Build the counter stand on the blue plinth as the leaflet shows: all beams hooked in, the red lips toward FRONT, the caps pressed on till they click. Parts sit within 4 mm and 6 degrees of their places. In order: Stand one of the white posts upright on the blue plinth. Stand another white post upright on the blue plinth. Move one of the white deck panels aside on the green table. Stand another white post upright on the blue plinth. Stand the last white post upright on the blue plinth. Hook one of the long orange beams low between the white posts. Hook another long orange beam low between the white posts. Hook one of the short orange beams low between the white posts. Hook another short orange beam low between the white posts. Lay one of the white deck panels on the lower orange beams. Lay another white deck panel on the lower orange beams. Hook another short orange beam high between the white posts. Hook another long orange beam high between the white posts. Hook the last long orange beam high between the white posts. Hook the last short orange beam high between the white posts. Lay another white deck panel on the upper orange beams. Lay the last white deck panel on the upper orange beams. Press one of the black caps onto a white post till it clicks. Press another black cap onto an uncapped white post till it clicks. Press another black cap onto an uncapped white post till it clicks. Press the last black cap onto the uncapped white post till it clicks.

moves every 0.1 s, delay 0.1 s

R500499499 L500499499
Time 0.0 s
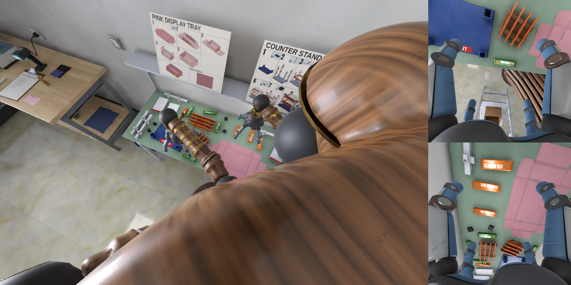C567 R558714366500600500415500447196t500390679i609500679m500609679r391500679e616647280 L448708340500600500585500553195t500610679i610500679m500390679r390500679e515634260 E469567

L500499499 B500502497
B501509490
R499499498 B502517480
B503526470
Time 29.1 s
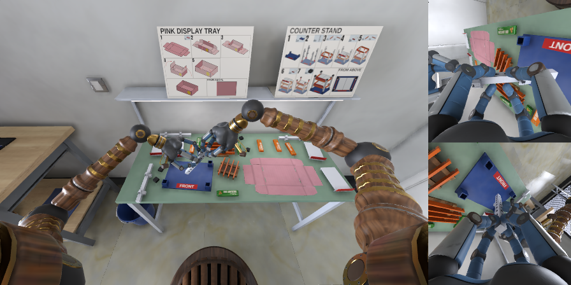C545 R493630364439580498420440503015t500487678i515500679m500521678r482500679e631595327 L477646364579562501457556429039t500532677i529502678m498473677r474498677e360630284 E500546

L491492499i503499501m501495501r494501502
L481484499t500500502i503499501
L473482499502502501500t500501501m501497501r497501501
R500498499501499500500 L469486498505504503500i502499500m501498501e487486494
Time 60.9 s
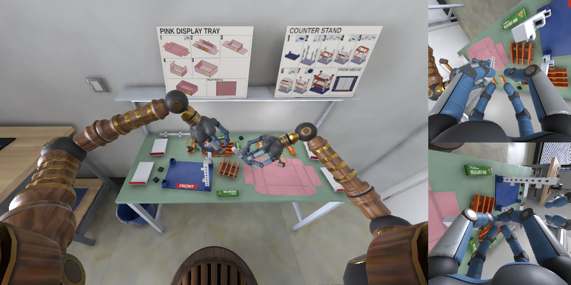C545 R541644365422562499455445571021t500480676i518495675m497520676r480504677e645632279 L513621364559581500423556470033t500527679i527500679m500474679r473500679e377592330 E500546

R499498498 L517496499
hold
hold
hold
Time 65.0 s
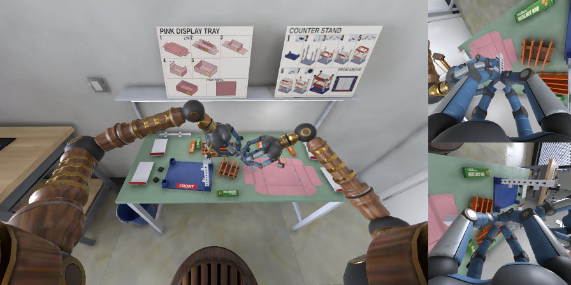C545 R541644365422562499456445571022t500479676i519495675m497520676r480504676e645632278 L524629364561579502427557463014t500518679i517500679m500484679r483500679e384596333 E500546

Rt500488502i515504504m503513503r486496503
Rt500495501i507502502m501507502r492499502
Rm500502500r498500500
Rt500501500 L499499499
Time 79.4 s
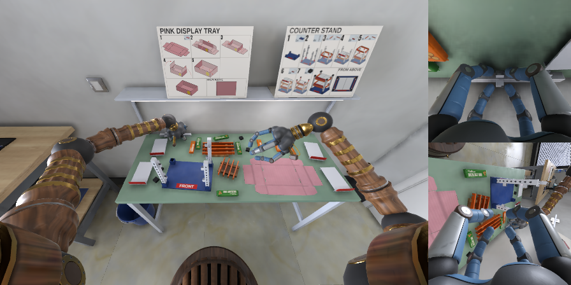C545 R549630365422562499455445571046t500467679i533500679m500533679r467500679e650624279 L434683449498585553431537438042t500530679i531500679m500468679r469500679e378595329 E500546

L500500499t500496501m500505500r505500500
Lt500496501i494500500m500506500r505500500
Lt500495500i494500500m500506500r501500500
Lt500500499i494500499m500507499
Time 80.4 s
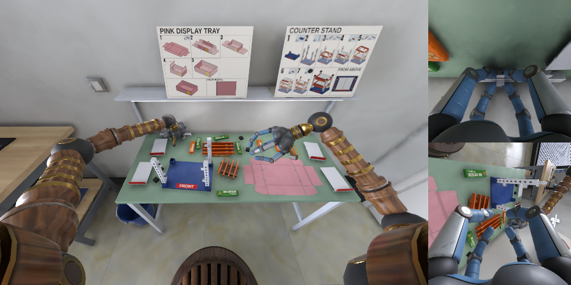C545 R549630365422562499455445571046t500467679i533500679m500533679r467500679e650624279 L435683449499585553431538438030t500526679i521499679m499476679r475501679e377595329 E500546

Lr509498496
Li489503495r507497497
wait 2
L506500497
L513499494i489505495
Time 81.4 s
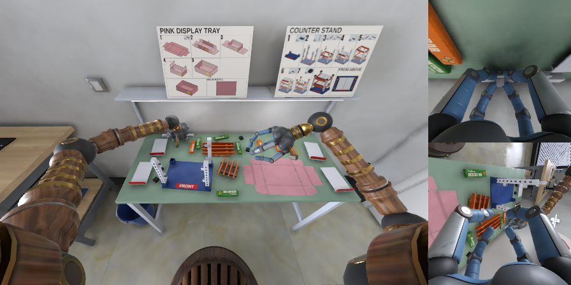C545 R549630365422562499455445571046t500467679i533500679m500533679r467500679e650624279 L441682446499585553431538438028t500525679i520499679m500478679r477502678e379595329 E500546

L505499492t500492497i491506495m500510495r506496497
L501499496t500495498i494504497m499506497r503497499
Lt500498499i498501499m500502499r501499499
Lt500500499i500499500m500499500r499500500
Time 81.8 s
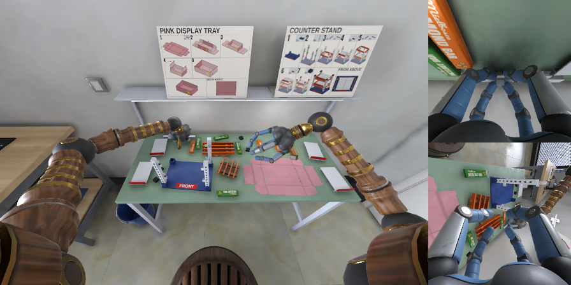C545 R549630365422562499455445571046t500467679i533500679m500533679r467500679e650624279 L443682443498585553431537438029t500526679i521498679m501477679r476502678e378595329 E500546

Lt500501499i501500500m500499500r499500500
Lt500502500i502500500m500498500r498500500
Lt500502500i503501500m500498500r498500500
Lt500505500i508501500m499492500r494499500
Lt500506500i511501500m499491500r491498501
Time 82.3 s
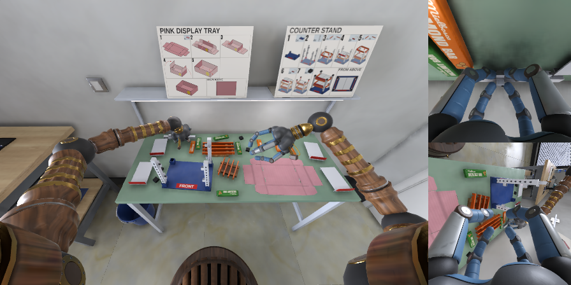C545 R549630365422562499455445571046t500467679i533500679m500533679r467500679e650624279 L443682443498585553431537438035t500529679i524499679m501474679r473502678e378595329 E500546

Lt500503500i509501500r493498501
Lt500501500i505501500r497499501
L500498499
L500494498
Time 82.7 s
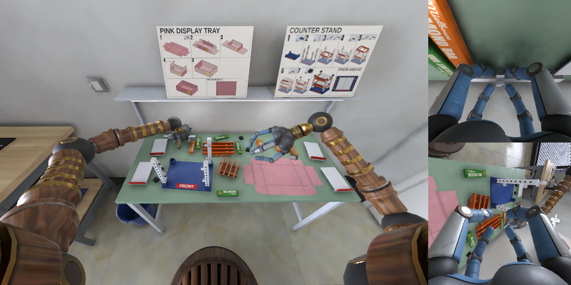C545 R549630365422562499455445571046t500467679i533500679m500533679r467500679e650624279 L443682443498585553431537438046t500533679i533500679m500467679r467500679e378595329 E500546

L499490496
L499486494
L497484495
L485483502
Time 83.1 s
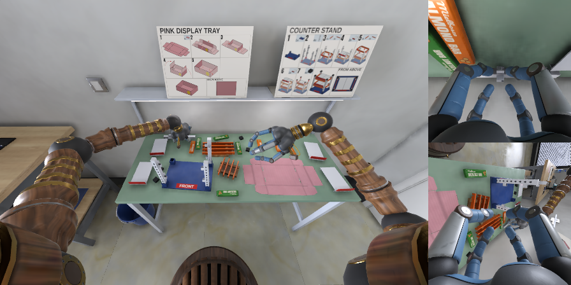C545 R549630365422562499456445571046t500467679i533500679m500533679r467500679e650624279 L443677442498585553431537438046t500533679i533500679m500467679r467500679e376593328 E500546

L472482509501500500500e490488496
L468483511
L470485509501500500500
L483491505
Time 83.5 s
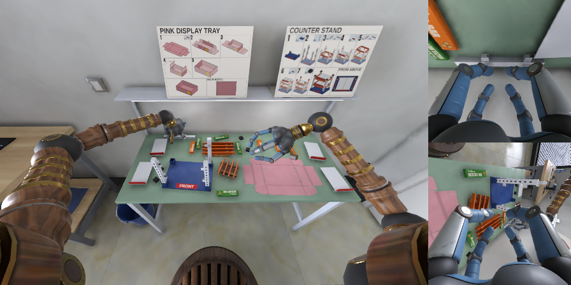C545 R550630365422562499456445571046t500467679i533500679m500533679r467500679e650624279 L431670446498584554431538439046t500533679i533500679m500467679r467500679e371588326 E500546

L494496501
hold
hold
L500510494494500500500
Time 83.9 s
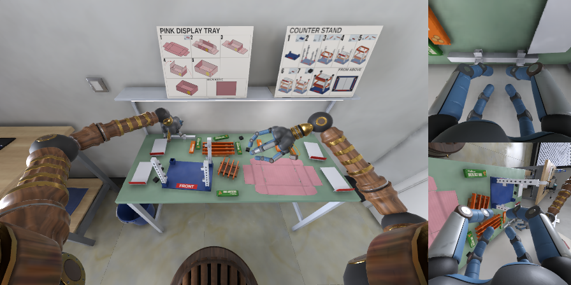C545 R549630365422562499455445571046t500467679i533500679m500533679r467500679e650624279 L429669446498584554431538439046t500533679i533500679m500467679r467500679e370588325 E500546

L499520488488501500500
L499521487486501500500
L500518490488501500500e516501512
L500514502493500499500
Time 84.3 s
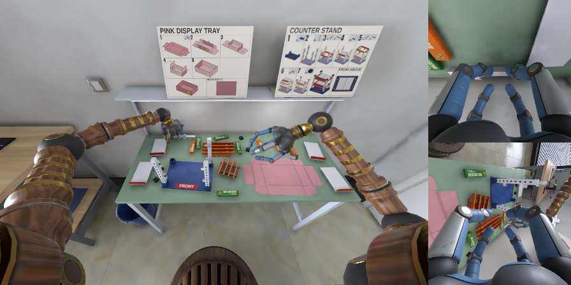C545 R550630365422562499455445571046t500467679i533500679m500533679r467500679e650624279 L429678441499592538430527434046t500533679i533500679m500467679r467500679e375588329 E500546

L500510513497500500500
L500510513
L500509508
L499505502
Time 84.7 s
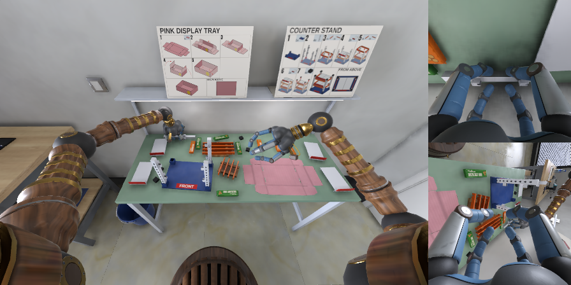C545 R549630365422562499455445571046t500467679i533500679m500533679r467500679e650624279 L429683446499594535430525433045t500532678i533500679m500467679r467500679e381591332 E500546

hold
hold
Lt500499501i498500500m500503500r503500500
Lt500497501i495500500m500505500r505500500
Lt500496501r506500500
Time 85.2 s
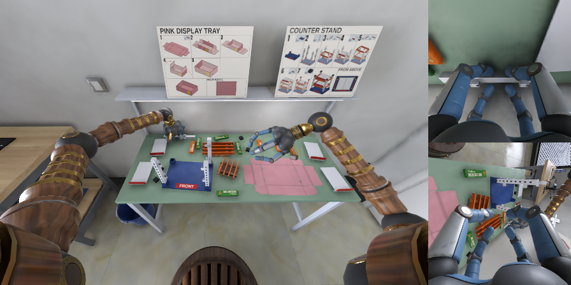C545 R549630365422562499455445571046t500467679i533500679m500533679r467500679e650624279 L429683447499594535430525433043t500531678i532500679m500468679r468500679e381591332 E500546

Lt500496500i495500500m500505500r506500500
Lt500495500i495500500m500505500r506500500
Lt500501500i500501500m500505500r501500499
Lt500499499i497500498m500503498r505500497
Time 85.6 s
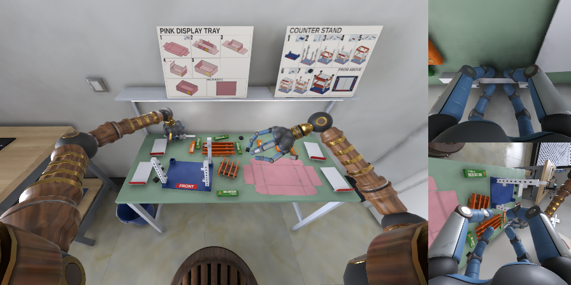C545 R549630365422562499455445571046t500467679i533500679m500533679r467500679e650624279 L429683447499593535430525433033t500526679i527500679m500474680r473500679e381591332 E500546

L499500500t500494497i490500495m500509495r511501494
Lt500489495i484499492m501514492r517501492
Lt500489495i484498492m501514493
Lt500493496i489496495m503508496r509503496
Lt500495497i492497496m502507496r508503496
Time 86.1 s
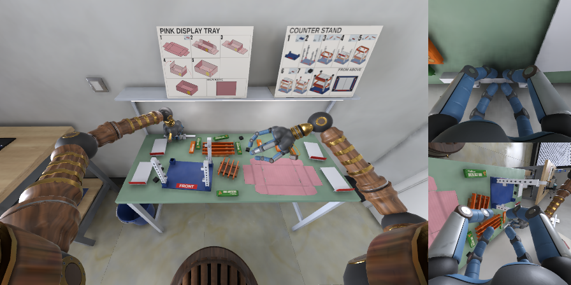C545 R549630365422562499455445571046t500467679i533500679m500533679r467500679e650624279 L429683447499593536430525433023t500522677i521503676m498479676r480497676e381591333 E500546

Lt500495497i491497496m502509496r510503495
Lt500494497i490497495m502510495r511503495
Lt500493497i489497494m502511495r512503494
R497498499t500503500i497500500m500498500r503500500 L500499498
R487489501498499499500t500505500i494500500m500495500r505500500 L501489491502502499500
R476478503496499498500t500505500r505500500 L502477482505506499500e476489486
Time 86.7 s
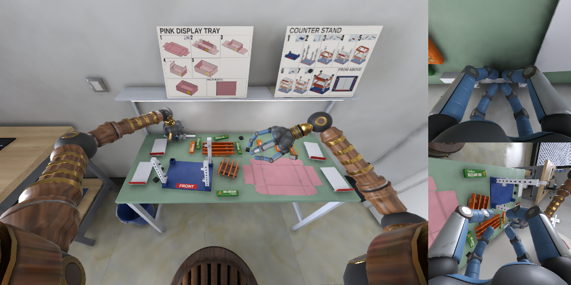C545 R547629365422562498455446571042t500470679i530500679m500531679r469500679e650623282 L430682445500593537429526434021t500521676i519504675m497480676r480496676e378591331 E500546

R464468505495499498500t500501500i499500500m500498500r501500500 L502467472509514500500e462485475
R457462505494498498500t500504498i494500497m500495498r506500497 L506462463512523500500e456486467
R453458506493498497500t500501500i498500499m500499500r502500499 L509462459510528502500e460482467
R452457507492498497500t500505498i492500497m500494497r507500497 L510461461508530505500e470474475
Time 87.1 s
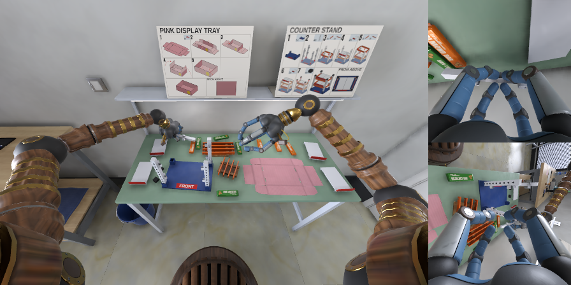C545 R530613367425565490451455575033t500474678i525500678m500527678r474500677e647608303 L433667431511587549413532463020t500520676i519505675m497481676r481495676e361583317 E500546

R453459508492498498500t500508497i488500495m500489495r511500495e475459554 L512462463505532507500
R454459508493498498500t500510495i485500493m500486493r514500493e471460550 L513463464504532508500
R454458507493498498500t500496502i506500503m500504503r495500503e465461548 L513463465504532508500
R453458507492498498500e460464545 L512463464505532508500
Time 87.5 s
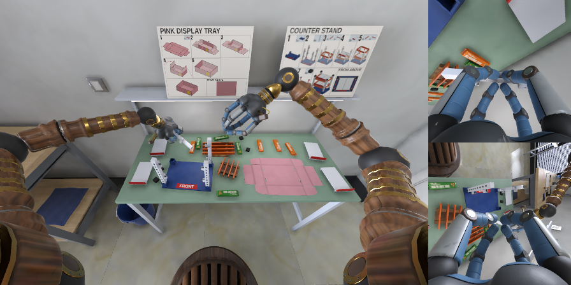C545 R509595370429567479446467577016t500481675i514500673m500517674r484500673e634589325 L439651415524585547403522510020t500520676i519505675m497481676r481495676e352568308 E500546

R453458507493498498500e457464541 L512462465506531508500
R454461506493498498500e457466535 L513463465506531507500
R462468505495499498500r498500501e462471527 L513463465507532507500
R472477504496500499500e471480518 L513463466508532506500
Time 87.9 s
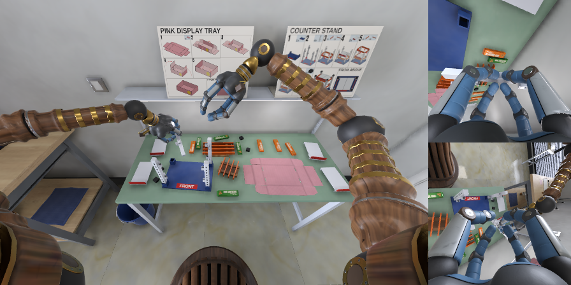C545 R490578373433568469442479578033t500473679i526500679m500526679r474500679e616573341 L445635400535584542417507555020t500520676i519505675m497481676r481495676e347554300 E500546

R485487501 L514462466510531506500
R497495499500500501500 L514462466511531506500
L514463465511531505500
L514464466512530504500
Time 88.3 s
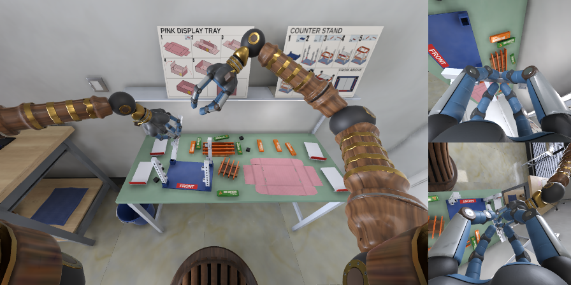C545 R486575374433567468442480579033t500473679i526500679m500526679r474500679e612570343 L451619385545581537450489586020t500520676i519505675m497481676r481495676e342549290 E500546

L513464466514529504500e492504483
L513464466514529504500e492504484
L513464467515529503500e493507485
L513466468515528503500
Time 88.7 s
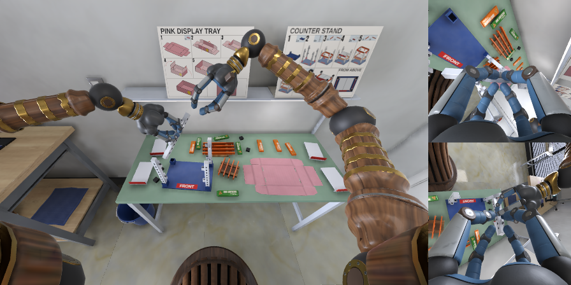C545 R486575374433567468442480579033t500473679i526500679m500526679r474500679e612571343 L457604371555577533492466594020t500520676i519505675m497481676r481495676e338550281 E500546

L511471473513522502500
L509478480510517501500
L506487489505510500500
L503495496
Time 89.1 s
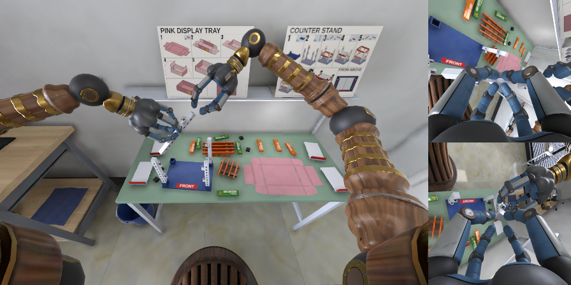C545 R486575374433567468442480579033t500473679i526500679m500526679r474500679e612571343 L461595362560574529516453587020t500520676i519505675m497481676r481495676e336554278 E500546

L502498499500501500500
hold
L501498498
hold
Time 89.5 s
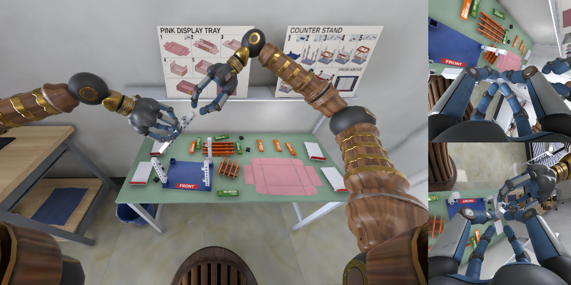C545 R486575374433567468442480579033t500473679i526500679m500526679r474500679e612571343 L461595362561574529517453586020t500520676i519505675m497481676r481495676e336555278 E500546

R502499499
L502498499
hold
R502500498
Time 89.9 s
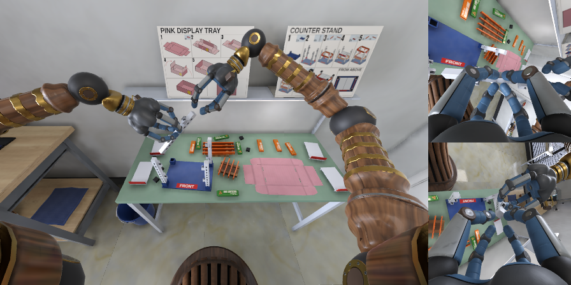C545 R486575374433567468442480579033t500473679i526500679m500526679r474500679e612571343 L461594362561574529517453586020t500520676i519505675m497481676r481495676e337555278 E500546

L501499498
hold
R500499496503500500500
R497500489509499499500
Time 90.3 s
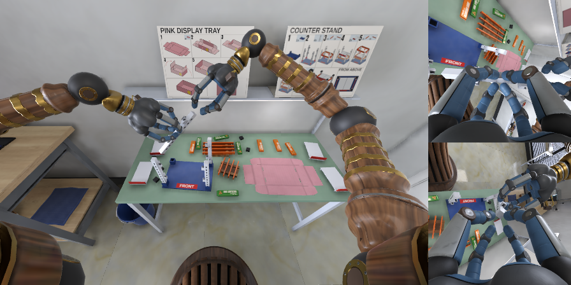C545 R486575373433568469442479579033t500473679i526500679m500526679r474500679e613571343 L461594362561574529517453586020t500520676i519505675m497481676r481495676e336555278 E500546

R495503486511498499500
R492507489
R489511493
R487514494500500500500
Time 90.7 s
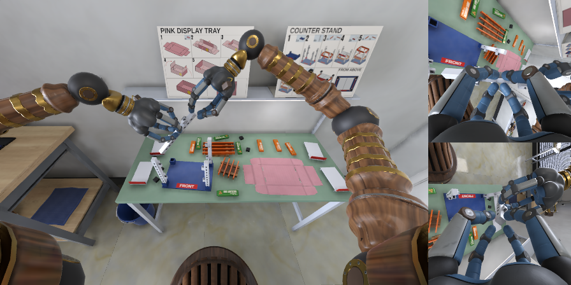C545 R482579370434571474440472575033t500473679i526500679m500526679r474500679e613571343 L461594362561574529517453586020t500520676i519505675m497480676r481495676e336555278 E500546

R489512495
R496506497
Re500498500
hold
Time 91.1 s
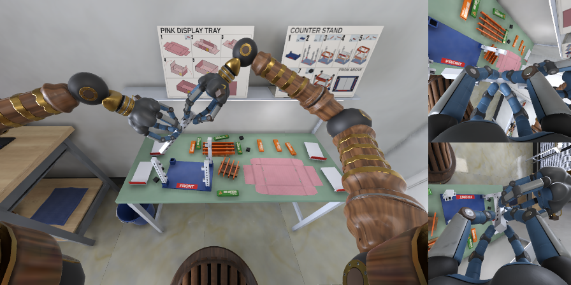C545 R479582368434571474440472575033t500473679i526500679m500526679r474500679e612573343 L461595362561574529517453586020t500520676i519505675m497480676r481495676e337555278 E500546

Rt500505500i495500500m500495500r505500500
hold
Rt500505500i495500500m500495500r506500500
Rt500505500i495500500m500495500r506500500
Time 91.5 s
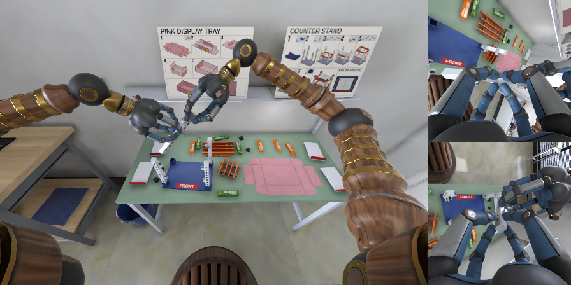C545 R479583368434571474440472575025t500478679i522500679m500522679r478500679e612572343 L461595362561574529517453586020t500520676i519505675m497480676r481495676e336555278 E500546

R501499498t500505500i495500500m500495500r506500500 Lt500494497i490495496m503511494r512505494
Rt500505500i494500500m500499500r506500500
Rt500505500i499500499m500501499r504500499
Rt500503499i494500497m500493497r506500497
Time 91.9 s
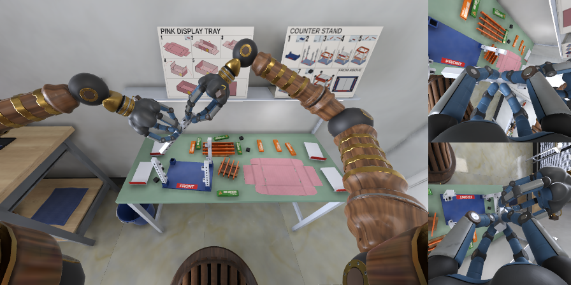C545 R479582368434571475440472575018t500483679i519501680m500521680r482500680e612572343 L461595362561574529517453586019t500519676i518505675m496480676r481494676e336555278 E500546

Rt500509494i483499490m500481490r517500490
Rt500515489i472499483m500471483r526500483
Rt500518488i470500480m500470481r529500480 Li491495495
Rm500472482
hold
Rr528501481
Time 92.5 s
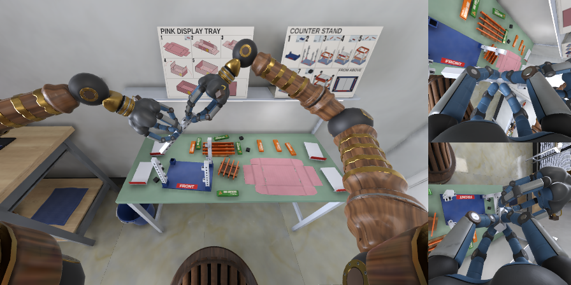C545 R479583368434571475440472575014t500484678i517500679m500517678r484499679e612572343 L461595362561574529517453586019t500519676i518505675m496480676r481494676e336555278 E500546

hold
L501499499t500497498i493496496m504509495r510504494
Lt500503500i501496499m504501498r501504498
Lt500511502i511496502m504491501r491504501
Lt500513503i515496504m503487503r486504503
Lt500511503i514496504m502487503r486505503
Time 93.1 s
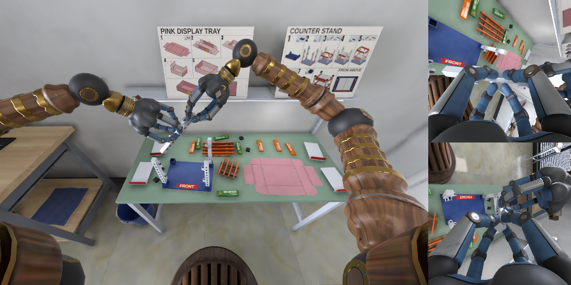C545 R479583368434571475440472575014t500484678i517500679m500518678r484499679e612572343 L461595362561574529517453586035t500528678i526501677m500474677r474497677e336555278 E500546

Lt500505501i507498502m500493502r491503502
Lr497502501
hold
L498495497r501500500
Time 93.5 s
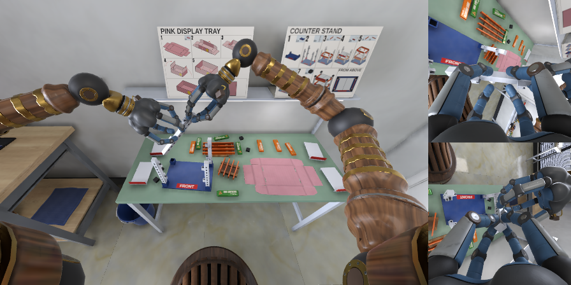C545 R479583368435571475440472575014t500484678i517500679m500518678r484499679e612572343 L461595362561574529517453586047t500533679i533500679m500467679r466501679e336555278 E500546

L490486493e497497490
L483480490499499500500e495494483
L478480489497496500500e495493480
R499500499503497500500 L473490489492491500500e496491479
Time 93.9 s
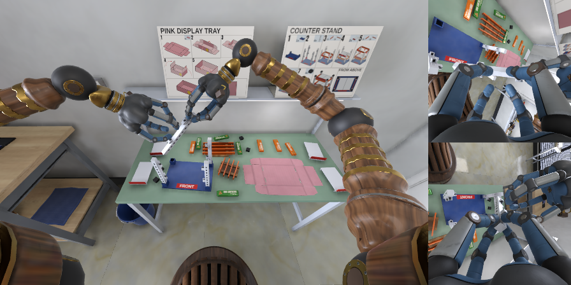C545 R479582368435571475440472575014t500484678i517500679m500518678r484499679e612572343 L454588358560575529514454588047t500533679i533500679m500467679r467500679e334552270 E500546

R493505502509492499500 L467506490484484501500e496485478
R487510505515485498500 L464518491480478501500e498480478
R482515507520479498500 L463524491479475502500e500478480
R479516507522476497500i471501481m501473483 L463525491480474502500e503476483
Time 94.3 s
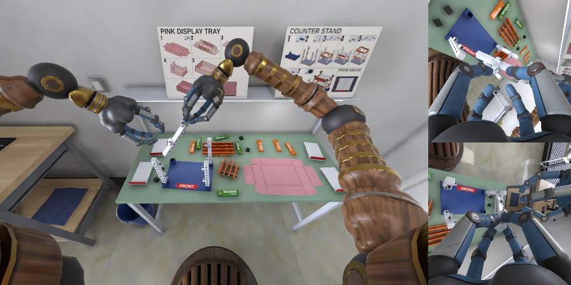C545 R474587371441578477425460553014t500484678i517500679m500518678r484499679e603571347 L438595354551582525485480597047t500533679i533500679m500467679r467500679e333544259 E500546

R478516507522474496500 L464525491481474503500e504474486
R478516507521473496500 L465525491481473503500e505473489
R478517507520472496500 L465525491482472504500e506474492
R479517507519472495500 L465525491484472505500e506477494
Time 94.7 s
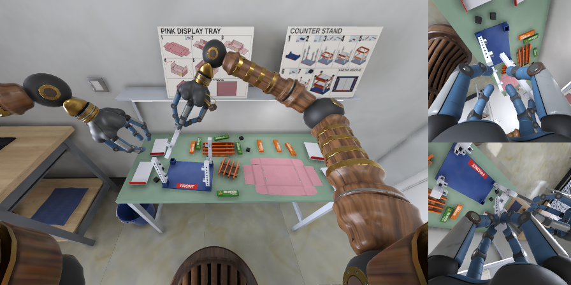C545 R464596375455587481411455504014t500484678i517500679m500518678r484499679e588567352 L421607350539590518446506584047t500533679i533500679m500467679r467500679e335534251 E500546

R479517507518471495500 L464525491485472505500e502493497
R478516507517470495500 L464526491486471505500e501498499
R477517507516470494500 L465526492487470505500e500500500
R478516507514470494500 L465525492488470506500e499504502
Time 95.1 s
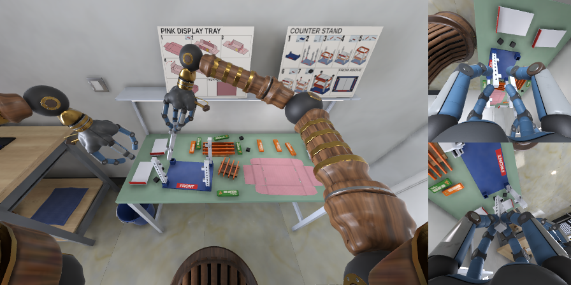C545 R454604378470594487418467453014t500484678i517500679m500518678r484499679e571564355 L404619347527596512415517550047t500533679i533500679m500467679r467500679e336531248 E500546

R479517507513469493500 L465526491489470507500e500499502
R479517507512468493500 L465526491490469507500e504490505
R478517507511468492500i471501480r528502481 L465526491491469507500e501497504
R478517507509468492500 L465525491492470508500e497510504
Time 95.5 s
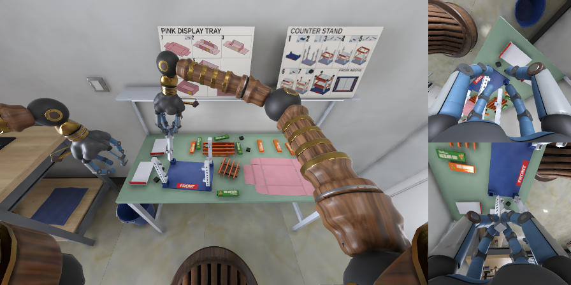C545 R445612382486599492449486415014t500484678i517500679m500518678r484500679e552561354 L388631343514599506401514502047t500533679i533500679m500467679r467500679e336530248 E500546

R478517507508469492500 L465525492494470508500
R481515506507472492500 L469523493495473508500
R485511505505477493500 L476518494496478507500
R491507503503485496500 L486511495498486505500
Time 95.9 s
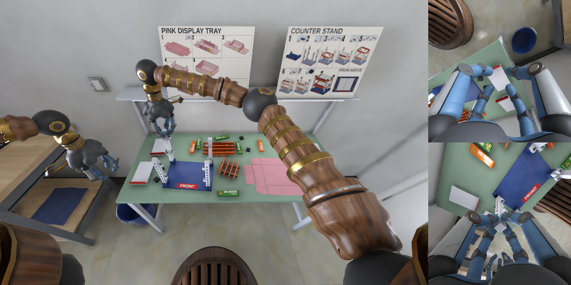C545 R437619386500600498488498401014t500485678i517500679m500518678r484500679e535560351 L374642340502600501408502462047t500533679i533500679m500467679r467500679e336532249 E500546

R498502501502493498500 L495503497500494503500
hold
L502498499
R501499498
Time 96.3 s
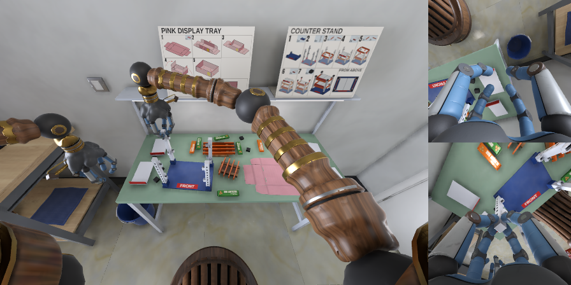C545 R436620386502600499494499400014t500485678i517500679m500518678r484500679e532560351 L372643339500600500410500457047t500533679i533500679m500467679r467500679e336532249 E500546

hold
hold
R500498499 L501499500
hold
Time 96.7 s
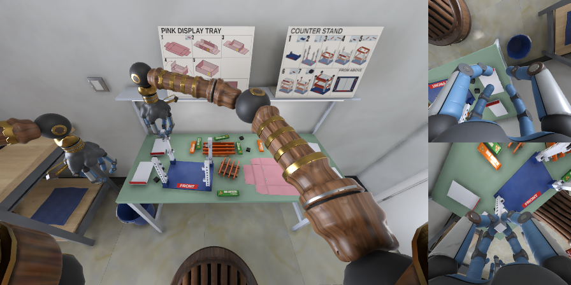C545 R436620386502600499494499400014t500485678i517500679m500518678r484500679e532560350 L372643339500600500410500457047t500533679i533500679m500467679r467500679e336532249 E500546

hold
L501499499
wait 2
R500499499
R499498501499500500500e491497497
R499499501
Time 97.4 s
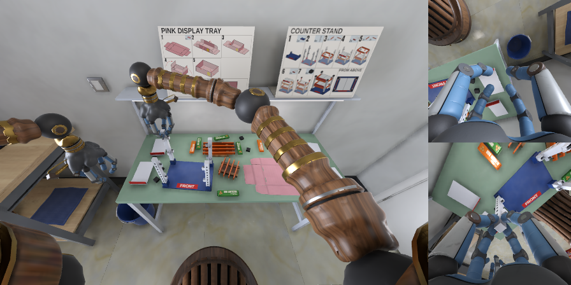C545 R435621386502600499494499400014t500485678i517500679m500518678r484500679e531560350 L372643339500600500410500457047t500533679i533500679m500467679r467500679e336532249 E500546

R501501499
R502503498
R502503499
R501504499
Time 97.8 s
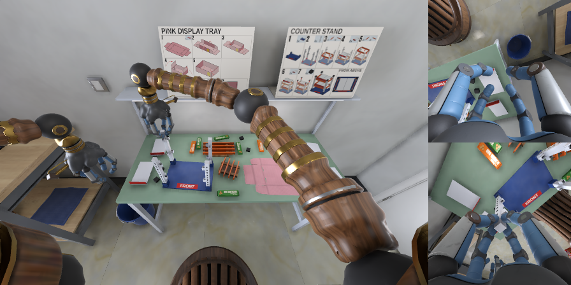C545 R435622387502600498494498400014t500485678i517500679m500518678r484500679e531560350 L372643339500600500410500457047t500533679i533500679m500467679r467500679e336532249 E500546

R501505499 L501499499
R501505498
R501506498
hold
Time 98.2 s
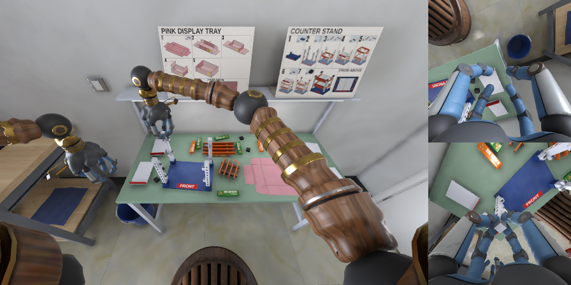C545 R435625387502600498494498400014t500485678i517500679m500518678r484500679e531562350 L372643339500600500410500457047t500533679i533500679m500467679r467500679e336532249 E500546

R502500499
hold
hold
hold
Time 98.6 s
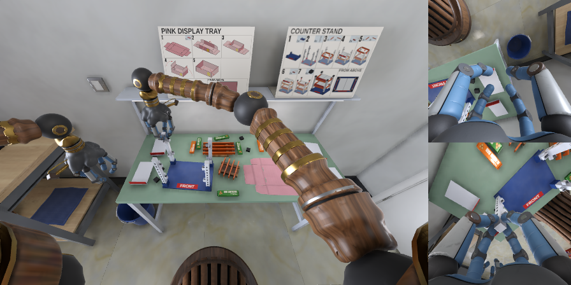C545 R435625387502600498494498400014t500485678i517500679m500518678r484500679e531562350 L372643339500600500410500457047t500533679i533500679m500467679r467500679e336532249 E500546

hold
hold
R502498499
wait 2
R501498498i470502480m502473483r528503481
hold
R501501498
R501507499
R501512499
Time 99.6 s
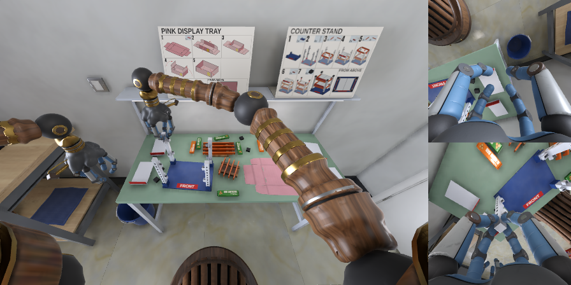C545 R435626387502600498494498400014t500485678i517500679m500518679r484500679e531563350 L372643339500600500410500457047t500533679i533500679m500467679r467500679e336532249 E500546

R501513499
R502510499
R502504498
hold
